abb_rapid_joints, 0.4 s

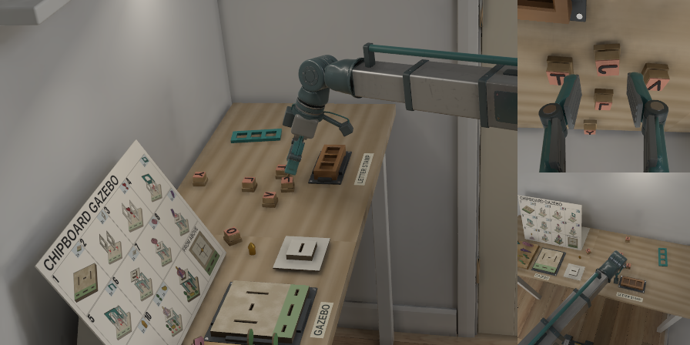R joints 24 86 141 107 11 -69 -35, 774 -274 867, 34 5 -94, -15 99 0, 44. Torso joints 638. Base. Camera 307 1369 1805, 28 -83 -49, -96 -25 -11
MoveAbsJ [23.9,86.1,140.6,107.1,11.4,-69.1,-35.0], vmax, fine, tool0;
g_MoveTo 43.7;
Set_torso [638.2];
Set_base [0.0,0.0,0.0];

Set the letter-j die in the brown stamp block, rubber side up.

MoveAbsJ [23.3,83.4,146.4,113.1,12.4,-66.7,-36.7], vmax, fine, tool0;
